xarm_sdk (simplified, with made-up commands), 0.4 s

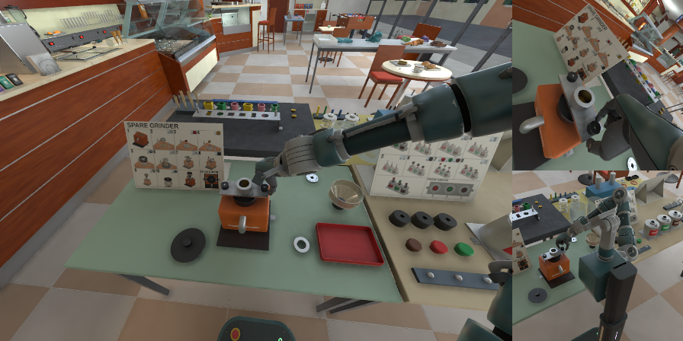R 483 10 200, -2 0 -100, 78 63 -1, 21, tips 15 21 124, 15 72 125, 6 44 74, -10 40 66, -21 39 60. Base. Head 6 46. Camera 134 5 636, 69 7 -72, 10 -99 0
arm.set_servo_cartesian([482.5, 10.3, 200.3, -179.2, -0.5, 128.8])
arm.set_gripper_position(189)
arm.move_thumb(14.9, 21.5, 124.2)
arm.move_index(15.2, 72.0, 125.2)
arm.move_middle(6.4, 43.8, 74.4)
arm.move_ring(-9.6, 40.1, 66.0)
arm.move_little(-20.9, 38.8, 59.6)
base.move(0.0, 0.0, 0.0)
head.move(5.7, 45.9)

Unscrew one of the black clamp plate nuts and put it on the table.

arm.set_servo_cartesian([482.4, 11.7, 200.8, -179.2, 0.0, 100.1])
arm.set_gripper_position(188)
arm.move_thumb(14.9, 21.7, 124.1)
arm.move_index(15.1, 72.5, 125.2)
arm.move_middle(6.4, 43.9, 74.6)
arm.move_ring(-9.7, 40.3, 65.8)
arm.move_little(-21.4, 38.9, 59.0)
